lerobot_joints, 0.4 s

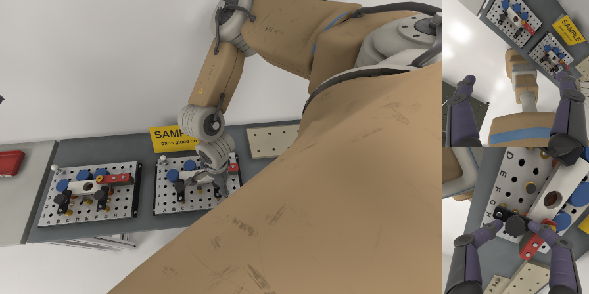R joints 77 23 -129 119 -55 -32 -160, 218 -215 89, 0 0 -100, 94 -33 1, 40, tips 0 -28 146, 0 28 147. L joints 147 -10 -135 73 -52 68 -97, 402 77 527, 0 0 -100, 0 -100 0, 126, tips 0 75 146, 0 -74 147. Torso joints 668. Base. Head -49 60. Camera 59 -51 721, 33 -37 -87, -75 -66 0
{"right_j1.pos": 76.5, "right_j2.pos": 22.9, "right_j3.pos": -129.3, "right_j4.pos": 118.5, "right_j5.pos": -54.7, "right_j6.pos": -31.6, "right_j7.pos": -160.3, "right_grip.pos": 31, "right_thumb_x.pos": 0.0, "right_thumb_y.pos": -28.2, "right_thumb_z.pos": 146.3, "right_index_x.pos": 0.0, "right_index_y.pos": 28.1, "right_index_z.pos": 146.8, "left_j1.pos": 146.9, "left_j2.pos": -9.7, "left_j3.pos": -134.6, "left_j4.pos": 73.3, "left_j5.pos": -52.4, "left_j6.pos": 68.3, "left_j7.pos": -96.7, "left_grip.pos": 100, "left_thumb_x.pos": 0.0, "left_thumb_y.pos": 74.6, "left_thumb_z.pos": 146.0, "left_index_x.pos": 0.0, "left_index_y.pos": -74.0, "left_index_z.pos": 146.6, "t1.pos": 668.4, "forward.pos": 0.0, "left.pos": 0.0, "turn_left.pos": 0.0, "pan.pos": -48.8, "tilt.pos": 60.1}

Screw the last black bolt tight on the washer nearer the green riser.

{"right_j1.pos": 76.6, "right_j2.pos": 22.9, "right_j3.pos": -129.3, "right_j4.pos": 118.5, "right_j5.pos": -54.6, "right_j6.pos": -31.5, "right_j7.pos": -160.2, "right_grip.pos": 21, "right_thumb_x.pos": 0.0, "right_thumb_y.pos": -21.1, "right_thumb_z.pos": 146.4, "right_index_x.pos": 0.0, "right_index_y.pos": 21.3, "right_index_z.pos": 146.8, "left_j1.pos": 146.9, "left_j2.pos": -9.7, "left_j3.pos": -134.6, "left_j4.pos": 73.2, "left_j5.pos": -52.4, "left_j6.pos": 68.3, "left_j7.pos": -96.7, "left_grip.pos": 100, "left_thumb_x.pos": 0.0, "left_thumb_y.pos": 74.6, "left_thumb_z.pos": 146.0, "left_index_x.pos": 0.0, "left_index_y.pos": -74.0, "left_index_z.pos": 146.6, "t1.pos": 668.4, "forward.pos": 0.0, "left.pos": 0.0, "turn_left.pos": 0.0, "pan.pos": -48.8, "tilt.pos": 60.1}
